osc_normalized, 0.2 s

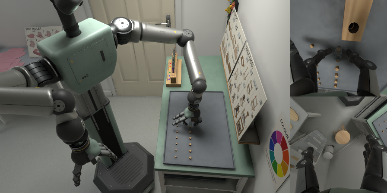R 488 -274 424, 0 0 -100, 0 100 0, 126, tips 0 -75 145, 23 74 147, 0 74 147, -23 74 147. L 454 337 39, -5 -4 -100, 79 61 -6, 33, tips 0 26 145, 23 -103 129, 0 -24 146, -23 -102 129. Base. Camera 932 -333 1114, -57 43 -70, 69 71 -12

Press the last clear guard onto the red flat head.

[0.000, 0.000, 0.000, 0.000, 0.000, 0.000, -1.00, 0.000, 0.000, 0.000, 0.000, 0.000, 0.000, 0.000, 0.000, 0.000, 0.000, 0.000, 0.000, -0.004, 0.001, -0.004, 0.000, 0.000, 0.000, 0.61, 0.000, -0.018, 0.000, 0.000, 0.000, 0.000, 0.000, 0.016, 0.000, 0.000, 0.000, 0.000, 0.000, 0.000, 0.000]
